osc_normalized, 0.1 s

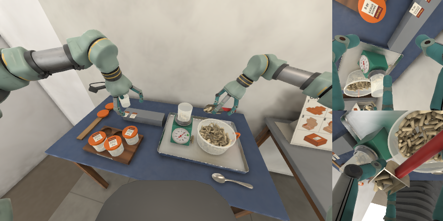R 566 -266 1010, 6 43 -90, -94 -28 -19, 89, tips 0 -11 147, 68 41 144, -54 42 145. L 516 170 1069, 26 -6 -96, 69 71 14, 97, tips 0 56 147, 49 -28 147, -49 -28 147. Base. Head 0 40. Camera 111 -1 1368, 76 0 -65, 0 -100 0

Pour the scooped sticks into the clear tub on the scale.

[0.058, 0.097, 0.054, -0.002, -0.005, 0.024, -0.04, 0.000, 0.000, 0.000, 0.000, 0.000, 0.000, 0.000, 0.000, 0.000, 0.001, 0.002, -0.001, 0.000, 0.000, 0.000, -0.37, 0.000, 0.000, 0.000, 0.000, 0.000, 0.000, 0.000, 0.000, 0.000, 0.000, 0.000, 0.000, 0.000, 0.000]
